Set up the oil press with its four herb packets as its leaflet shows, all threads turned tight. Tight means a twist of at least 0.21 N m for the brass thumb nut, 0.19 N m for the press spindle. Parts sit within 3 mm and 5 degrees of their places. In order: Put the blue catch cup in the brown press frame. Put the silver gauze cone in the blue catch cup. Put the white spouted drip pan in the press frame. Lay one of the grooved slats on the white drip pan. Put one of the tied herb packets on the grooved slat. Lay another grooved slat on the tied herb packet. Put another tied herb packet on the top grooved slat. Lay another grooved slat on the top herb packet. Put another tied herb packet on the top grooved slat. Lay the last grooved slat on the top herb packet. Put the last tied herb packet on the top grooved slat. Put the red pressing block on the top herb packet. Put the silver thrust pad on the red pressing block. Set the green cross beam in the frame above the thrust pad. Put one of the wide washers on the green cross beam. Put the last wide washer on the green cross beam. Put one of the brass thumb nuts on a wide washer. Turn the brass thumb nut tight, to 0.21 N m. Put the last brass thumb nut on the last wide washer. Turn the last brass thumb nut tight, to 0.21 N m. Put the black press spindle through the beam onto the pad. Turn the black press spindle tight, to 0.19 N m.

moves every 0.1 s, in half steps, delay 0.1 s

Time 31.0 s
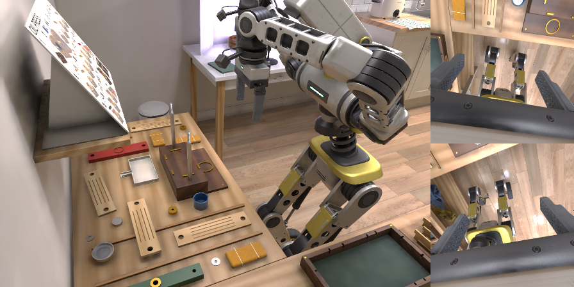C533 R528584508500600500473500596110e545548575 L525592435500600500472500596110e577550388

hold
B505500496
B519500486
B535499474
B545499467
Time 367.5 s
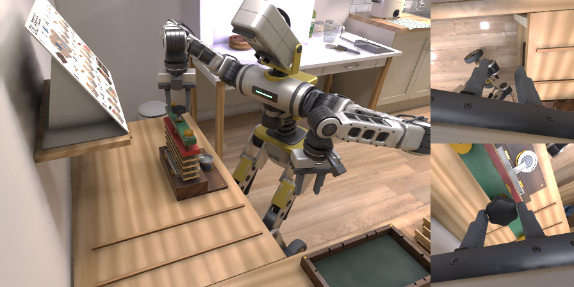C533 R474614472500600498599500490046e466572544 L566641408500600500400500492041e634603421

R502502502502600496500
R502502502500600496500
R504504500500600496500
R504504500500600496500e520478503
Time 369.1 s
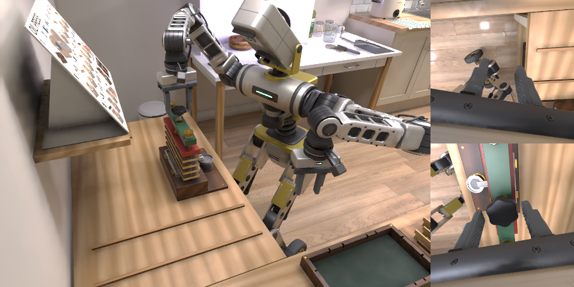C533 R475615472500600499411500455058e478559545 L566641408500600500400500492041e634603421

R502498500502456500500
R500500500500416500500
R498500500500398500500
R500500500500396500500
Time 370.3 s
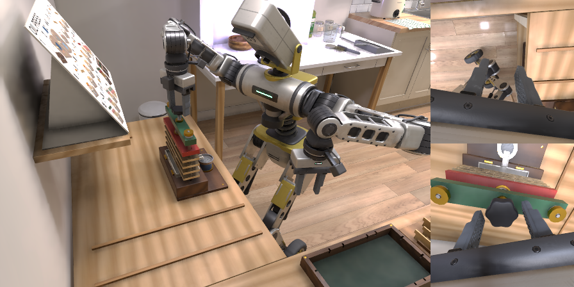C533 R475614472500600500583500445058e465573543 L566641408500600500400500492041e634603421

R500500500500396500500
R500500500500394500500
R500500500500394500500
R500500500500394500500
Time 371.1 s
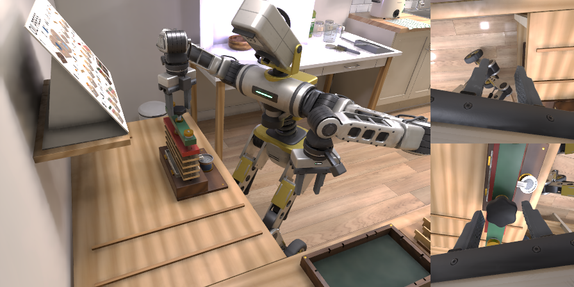C533 R475614472500600500555500583058e461580540 L566640408500600500400500492041e634603421

R500500500500394500500
R500500500500394500500e502496500
R500502500500396500500
R500498500500396500500e500500500
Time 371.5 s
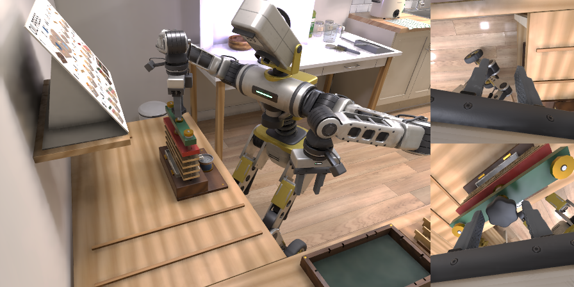C533 R475614472500600500480500598058e461580540 L566641408500600500400500492041e634603421

R500500500500394500500e502496500
R500500498500398500500
R500500500500426500500e498504498
R500500500500458500483e502496502
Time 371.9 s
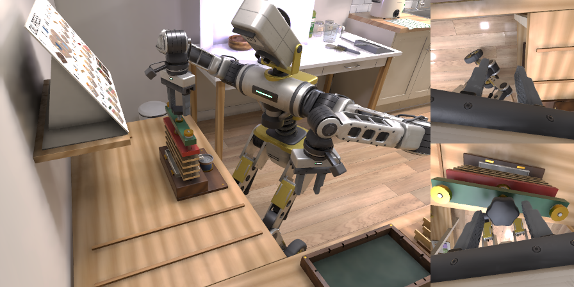C533 R475614472500600500425500566058e461580540 L566641408500600500400500492041e634603421

R500500500500480500500
R500500500
hold
hold
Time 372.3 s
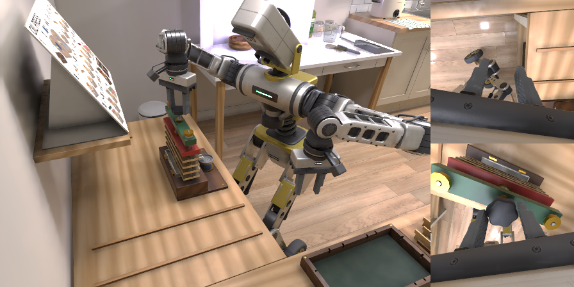C533 R474614473500600500417500555046e461580540 L566640408500600500400500492041e634603421

R502500498500500500493
R502500498500500500504
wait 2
R502500498500544500500
R502500498500588500500e508482508
R502502498500604500500
R502502498500606500500
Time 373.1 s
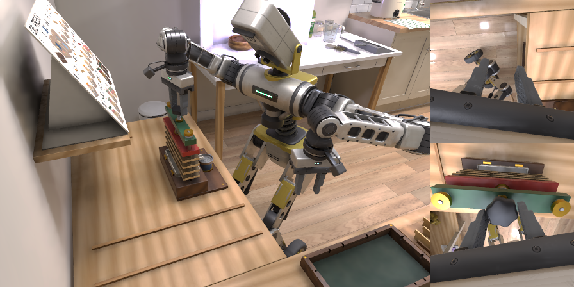C533 R474614473500600500446500584046e462578541 L566640408500600500400500492041e634603421

R502502500500606500500e512480508
R502502500500606500500
R502502500500606500500
R502502500500606500500e514480506
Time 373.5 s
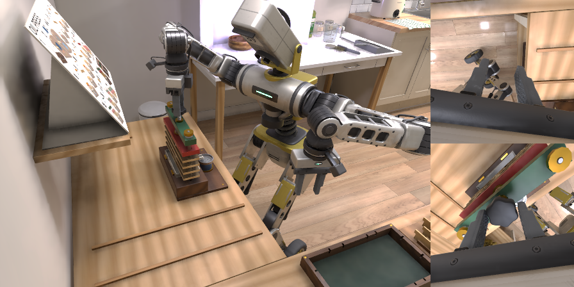C533 R474614472500600500530500595046e465573543 L566641408500600500400500492041e634603421

R502502500500604500500
R502502500500604500500
R502502500500604500500e518478506
R502502500500604500500
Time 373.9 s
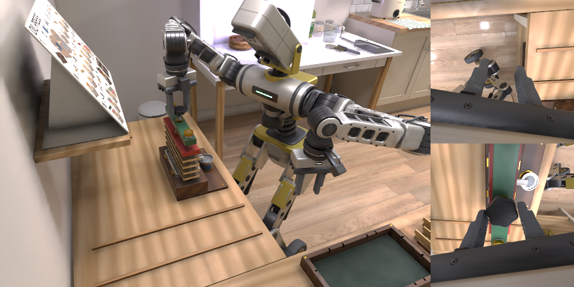C533 R474615472500600500588500547046e468569544 L566641408500600500400500492041e634603421

R502502500500606500500
R502502500500606500500e522476503
R502502500500604500500
R502502500500604500500
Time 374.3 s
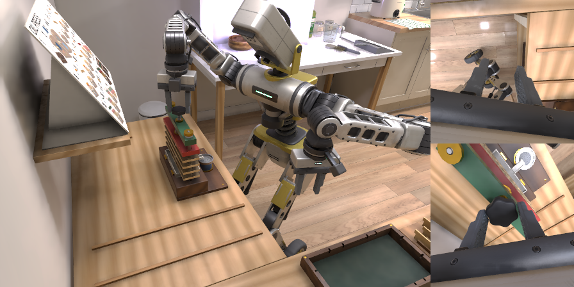C533 R474615472500600500596500471046e473564544 L566640408500600500400500492041e634603421

R502502500500604498500
R504502500500604498500
R504502500500606500500e512490500
R504502500500606500500e502500500
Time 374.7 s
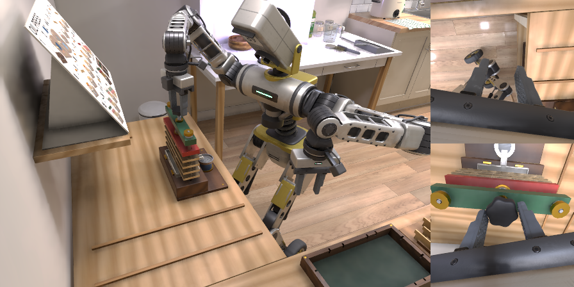C533 R474615472499600500547500412046e477561545 L566641408500600500400500492041e634603421

R504502500500604498500e494506500
R504502500500604498500e498502500
R504502500500604498500e500498500
R504502500500604498500e500500500
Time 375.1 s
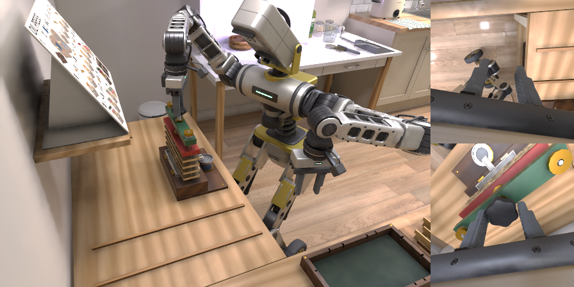C533 R474615472500600500472500404046e477561545 L566640408500600500400500492041e634603421

R504502500500604498500e502498500
R504502500500600498500
R504502498500574500500
R504502498500542500512
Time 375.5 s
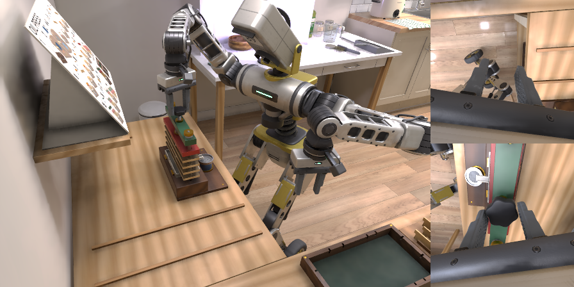C533 R474615473500600500417500444046e479559545 L566640408500600500400500492041e634603421

R504502498500518498500
R502500500500496500500
R498500500500456500500
R498500500500416500500
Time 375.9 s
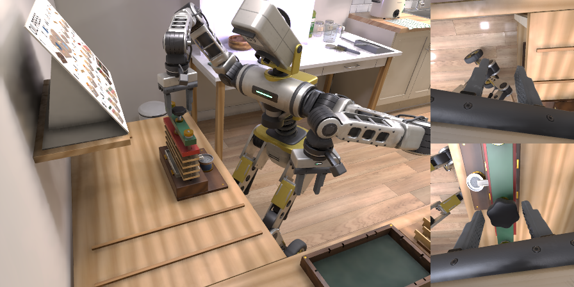C533 R475615472500600500421500439058e478560544 L566641408500600500400500492041e634603421

R500500500500398500500
R500500500500394500500
R500500500500394500500
R500500500500394500500
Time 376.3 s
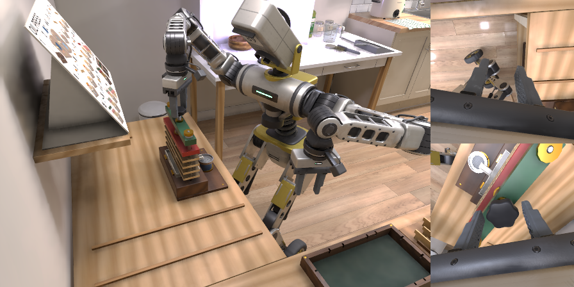C533 R475615472500600500486500401058e472565544 L566641408500600500400500492041e634603421

R500500500500394500500e482518498
R500500500500394500500
R500500500500394500500
R500500500500396500500
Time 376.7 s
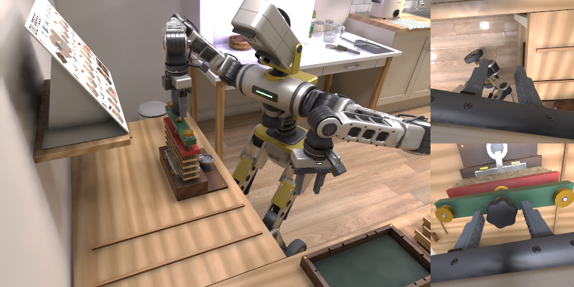C533 R475615472500600500561500420058e468570543 L566641408500600500400500492041e634603421

R500500500500396500500
R500500500500394500500e488518498
R500502500500394500500
R500500500500394500500
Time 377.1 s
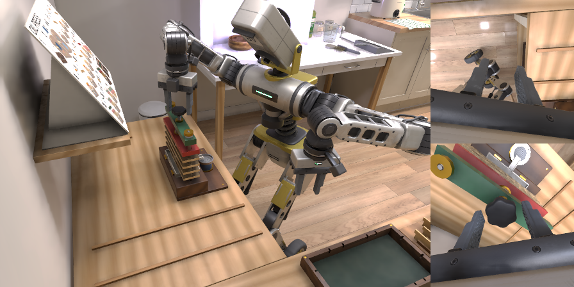C533 R475615472500600500599500486058e465574542 L566641408500600500400500492041e634603421

R500500500500394500500
R500500500500394498500
R500500500500394498500e490516496
R500500500500396500500
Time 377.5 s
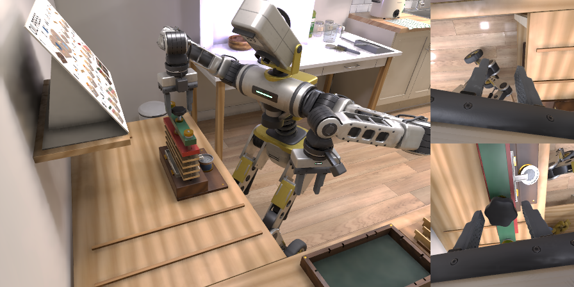C533 R475615472501600500579499561058e462578541 L566640408500600500400500492041e634603421

R500500500500396500500
R500502500500394500500e498506498
R500502500500394500500e502498502
R500498500498394500500
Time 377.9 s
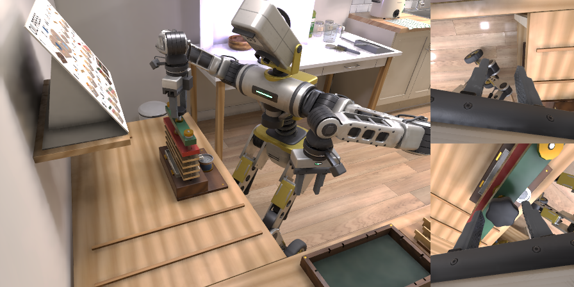C533 R475615472500600500523500597058e461580540 L566641408500600500400500492041e634603421

R500498500500394500500e500500500
R498502500500394500500
R502500500500394500500e502496502
R500500500500400500500e504492504
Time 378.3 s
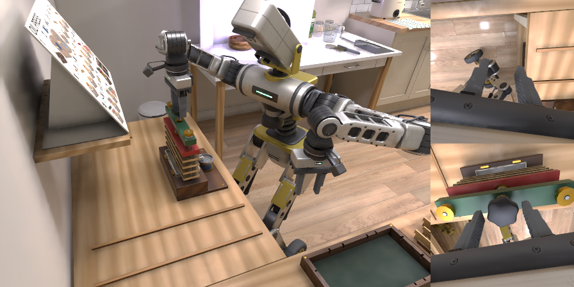C533 R475615472500600500439500579058e461581540 L566641408500600500400500492041e634603421

R500498500500426500500
R500500500500456500482
R500502500500480500500
hold
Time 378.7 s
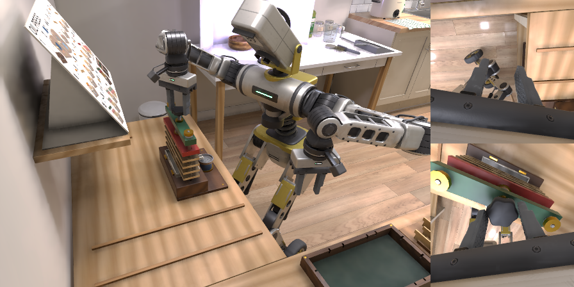C533 R474615473500600500414500551047e461581540 L566641408500600500400500492041e634603421

hold
R502500498500544500493
R502500498500588500504
R502500498500604500500e510478508
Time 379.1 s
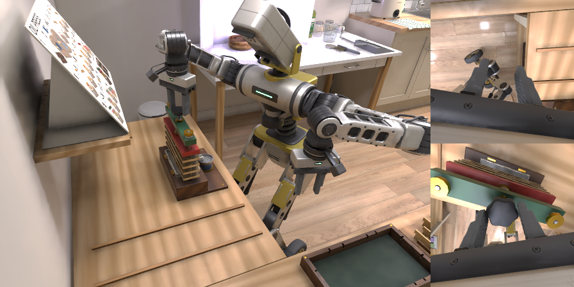C533 R474615473500600500427500568047e461580540 L566640408500600500400500492041e634603421

R502502500500606500500
R502502500500608500500
R502502500500606500500
R502502500500606500500e514478508
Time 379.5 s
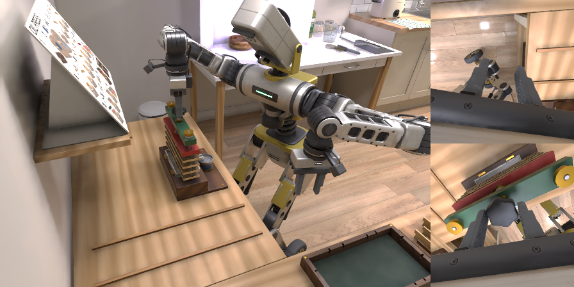C533 R474615472500600500496500600047e463576542 L566641408500600500400500492041e634603421

R502502500500606500500
R502502500500606500500
R502502500500606498500e516478506
R502502500500606498500
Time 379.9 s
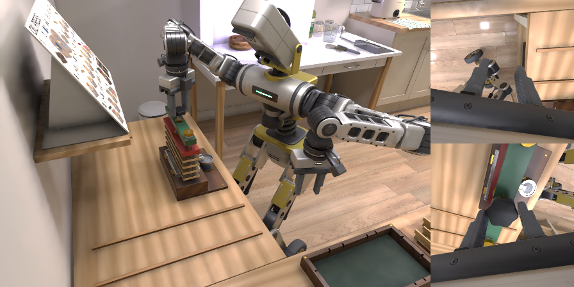C533 R474615472500600500568500573047e466572543 L566641408500600500400500492041e634603421

R502502500500606500500
R502502500502606500500
R502502500500606500500e522476503
R502502500500606500500
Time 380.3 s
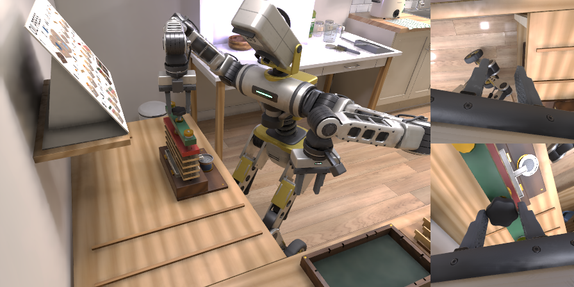C533 R474615472500600500600500493047e471566544 L566641408500600500400500492041e634603421

R502502500500606500500
R502502500500606498500e526476501
R502502500500606498500
R504502500500606500500e512490500
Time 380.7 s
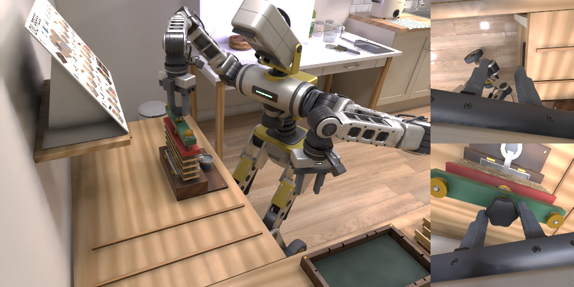C533 R474615472500600500565500424047e476561545 L566640408500600500400500492041e634603421

R504502500500606500500e496504500
R504502500500604498500
R504502500500604498500e500500498
R504502500500606498500e494506498
